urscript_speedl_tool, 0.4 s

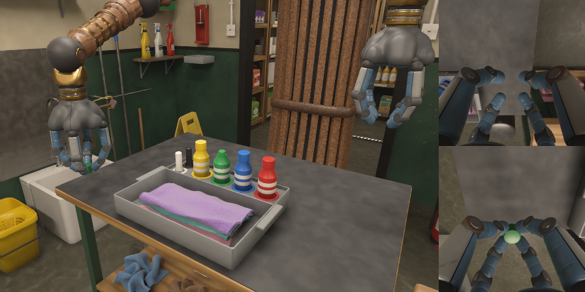R -357 344 726, -1 100 0, 19 0 -98, 22, tips 0 -20 178, 21 0 179, 0 21 179, -21 0 178. L 353 179 626, 0 100 0, 98 0 19, 40, tips 0 30 179, 30 0 179, 0 -30 178, -30 0 179. Base. Camera 428, 0 37 93, 100 0 0

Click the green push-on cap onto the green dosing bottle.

speedl(in_tool([0.153, 0.036, -0.131, 0.00, 0.00, 0.00]), a=5) # right
rq_move(246) # right
set_thumb([0.000, 0.000, 0.000]) # right
set_index([0.000, 0.000, 0.000]) # right
set_middle([0.000, 0.000, 0.000]) # right
set_ring([0.000, 0.000, 0.000]) # right
speedl(in_tool([0.000, 0.000, 0.000, 0.00, 0.00, 0.00]), a=5) # left
rq_move(203) # left
set_thumb([0.000, 0.000, 0.000]) # left
set_index([0.000, 0.000, 0.000]) # left
set_middle([0.000, 0.000, 0.000]) # left
set_ring([0.000, 0.000, 0.000]) # left
set_base([0.000, 0.000, 0.000])
